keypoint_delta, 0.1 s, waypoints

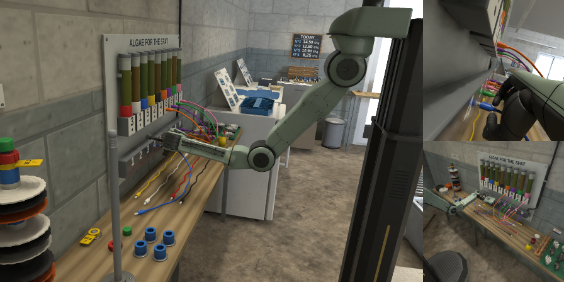R -168 524 1456, -26 78 57, 29 -50 82, 10, tips 22 34 128, 24 72 131, 8 54 76, -14 51 67. Camera 1400, 2 31 95, 100 -5 0

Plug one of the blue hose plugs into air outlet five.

R501500500501498503499502496t500504500i500500500m500498509r500497508
